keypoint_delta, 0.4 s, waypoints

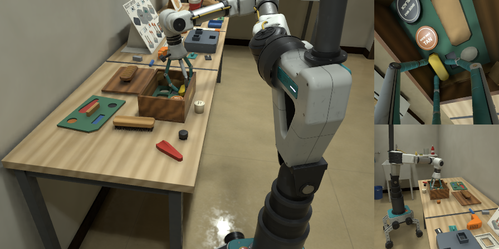R -4 589 1164, 19 98 -3, -33 9 94, 51, tips 0 -32 200, 28 16 200, -28 16 199. Base. Camera 633, 1 55 83, 100 -2 0

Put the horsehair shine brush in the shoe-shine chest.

R497481496501499495497500504t500500500i502500501m500500500 B500499500
